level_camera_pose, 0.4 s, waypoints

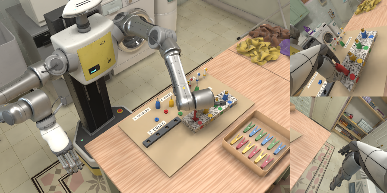R -321 827 491, 0 100 0, 58 0 -81, 104, tips 9 -10 133, 25 112 135, 7 113 135, -11 113 131. L 187 968 793, 0 100 0, 9 0 -100, 20, tips 14 -26 134, 17 -76 136, 7 -47 80, -11 -43 71. Base. Camera 1076, -4 73 68, 100 6 0
R420707373500600500558500419104t500500500i500500500m500500500r500500500 L547742448500600500509500400020t500500500i500500500m500500500r500500500 B500500500

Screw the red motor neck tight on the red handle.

L546742448500600500509500400019t500498500i500502500
